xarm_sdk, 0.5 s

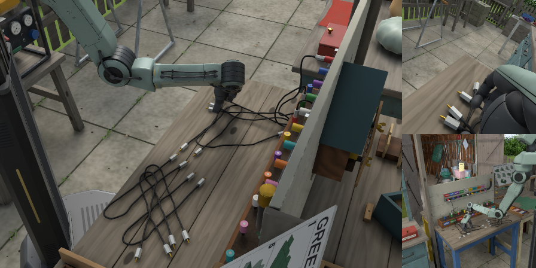R 565 -63 39, -17 12 -98, 54 84 1, 26, tips 22 25 129, 22 88 130, 8 52 90, -13 49 80. Base. Camera 163 -1175 980, 21 70 -68, 96 -29 0
arm.set_servo_cartesian([564.8, -63.1, 39.1, 179.5, -12.2, 147.5])
arm.set_gripper_position(193)
arm.move_thumb(21.6, 24.7, 128.7)
arm.move_index(22.1, 87.9, 130.3)
arm.move_middle(8.1, 52.1, 89.6)
arm.move_ring(-13.4, 48.6, 79.7)
base.move(0.0, 0.0, 0.0)

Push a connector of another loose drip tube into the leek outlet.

arm.set_servo_cartesian([571.5, -54.7, 28.4, 179.4, -11.8, 134.9])
arm.set_gripper_position(57)
arm.move_thumb(22.2, 37.5, 128.7)
arm.move_index(23.8, 74.0, 130.3)
arm.move_middle(8.1, 52.1, 89.7)
arm.move_ring(-13.4, 48.6, 79.8)
